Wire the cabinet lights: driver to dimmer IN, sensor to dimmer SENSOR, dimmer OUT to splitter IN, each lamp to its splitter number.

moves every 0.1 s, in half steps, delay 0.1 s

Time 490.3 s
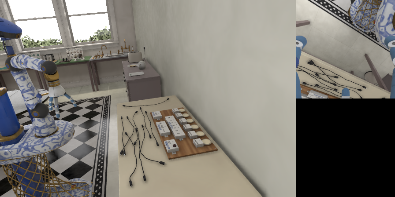C522 R364613503500600500481500598142t500418647i571541647m429541647e292546540

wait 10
R500494500
R500480500e500482500
R500466500e500464500
R500464500e500458500
R500472500e500468500
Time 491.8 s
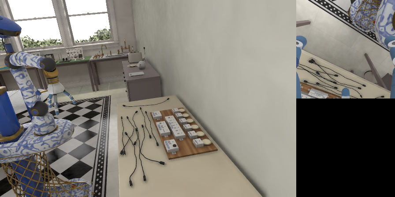C522 R363608503500600500481500598142t500418647i571541647m429541647e292543540

R500486500
hold
hold
hold
hold
B502500500
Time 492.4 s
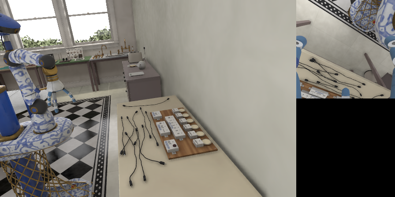C522 R363605503500600500481500598142t500418647i571541647m429541647e292539540

B506500500
B512500499
B519500499
B526500499
B532499499
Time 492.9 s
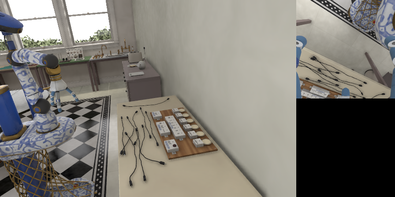C522 R369605504500600500481500598142t500418647i571541647m429541647e296539541

B537499498
B541499498
B545500498
B547500498
B549500498
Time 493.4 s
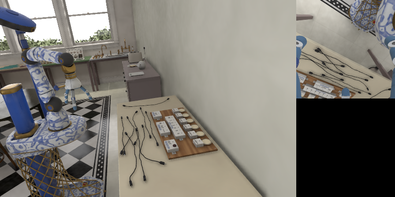C522 R390605507500600500482500598142t500418647i571541647m429541647e317539545

B549499498
B549499498
B549499498
B547500498
B543500498
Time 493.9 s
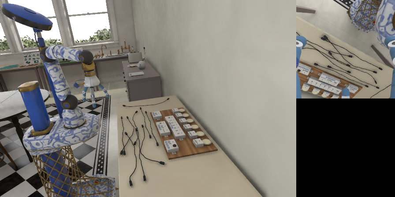C522 R416605511500600500482500598142t500418647i571541647m429541647e343539549

B539500498
B535499499
B530499499
B525500499
B518500499
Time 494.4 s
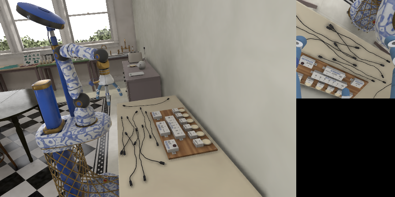C522 R435605513500600500483500599142t500418647i571541647m429541647e363539552

B511500499
hold
hold
hold
E503509
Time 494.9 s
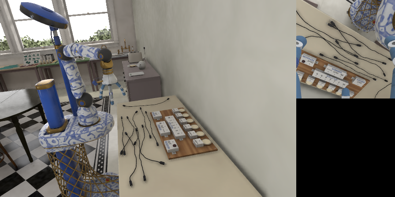C522 R438605514500600500483500599142t500418647i571541647m429541647e368539553

E509532
E518560
E523580
E523577
E516553
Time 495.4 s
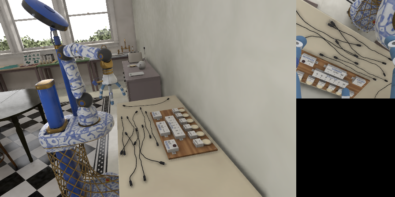C522 R439605514500600500483500599142t500418647i571541647m429541647e368539553

hold
hold
hold
hold
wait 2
R516510529500502500500t500503500i498499500m502499500
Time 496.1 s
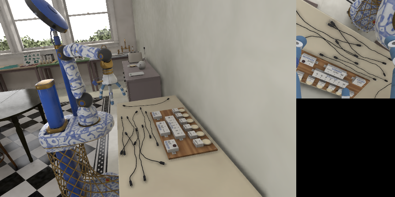C522 R439605514500600500483500599142t500418647i571541647m429541647e368539553

R532520561502506500500t500508500i493496500m507496500
R546528588504518498500t500512500i490494500m510494500
R554534602506534496500t500510500i491495500m509495500
R558538611510554495500t500508500i491495500m509495500
R558540613517570493500t500506500i491495500m509495500
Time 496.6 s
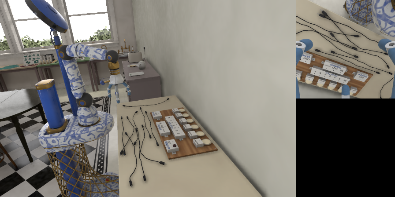C522 R447611531501600502497498600124t500430647i561535647m439535647e370538554

R558538613520580496500t500505500i491495500m509495500
R558538613522584498500t500506500i491495500m509495500
R560538613524586500500t500507500i491495500m509495500
R558538613526586500500t500508500i491494500m509494500
R558540613528586504500t500508500i490494500m510494500
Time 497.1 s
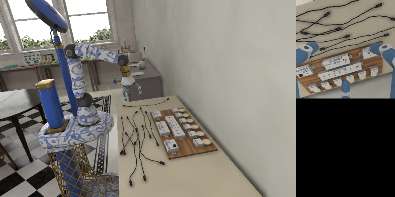C522 R463621561509599514563483576097t500440647i547528647m453527647e379538556

R560540613530586506500t500508500i490494500m510494500
R560538613531586508500t500508500i490494500m510494500
R558538613533584511500t500508500i489494500m511494500
R558538613535582513500t500510500i489494500m511494500
R560540613535580515500t500512499i489493499m511494499
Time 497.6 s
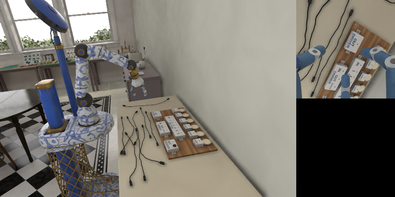C522 R478632592518594528598480504065t500453647i533519647m467519647e394539560

R560538611537580517500t500513499i490494499m511494499
R558538613539580519500t500513500i495497500m505497500
R558540613541578521500t500512500i496498500m504498500
R560540613542576523500t500505500i499500500m501499500
R560540611542574525500t500506497i488493495m512493495
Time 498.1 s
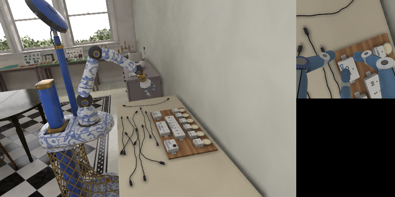C522 R493642622527587541575508435034t500472647i521512647m480512647e412546570

R558540613544572527500t500502500i499499500m501499500
R558538613546570530500t500503499i496498498m504498498
R560538613548570532500t500511496i488493494m512493494
R560540613548566532500t500502501i503502501m497502501
R558544613548564532500t500502500i498499500m502499500
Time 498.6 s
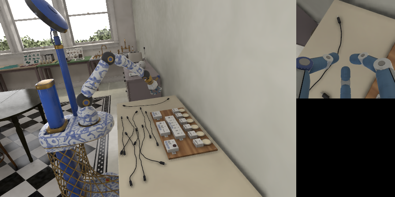C522 R509652652535577553514552415016t500480644i512507643m488507643e428560585

R556552609544554529500t500495503i509505504m491505504
R553560598534540525500
R546570582525528516500
R535574563516516507500
R525568540
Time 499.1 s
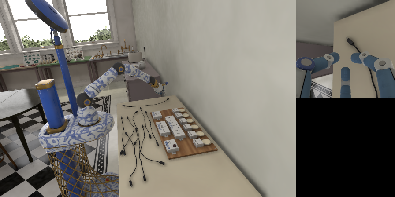C522 R523667679540569560465573441025t500479646i518510646m483510646e439584601

R516556523
R509532511
hold
hold
hold
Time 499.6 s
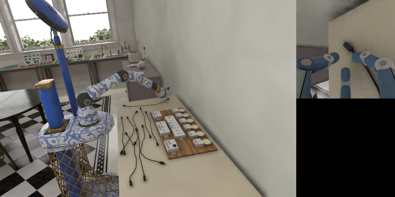C522 R526679686542567561462574445026t500478647i518510646m482510646e443597606

hold
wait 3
R502498500
hold
hold
hold
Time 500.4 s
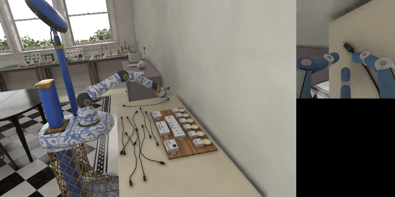C522 R527679685542567561462574445026t500478647i518510646m482510646e443597606

R515508515
R528518530
R529526538
R524526534
R514526521
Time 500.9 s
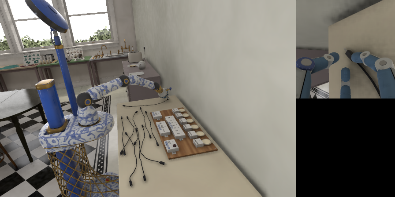C522 R533682691542567561462574445026t500478647i518510646m482510646e443609610

R507524513t500503500i498499500m502499500
R504520506t500505500i496498500m504498500
R500518502t500505500
R500518500500500500500t500505500i496498500m504499500
R500518500t500505500i496499501m504500501
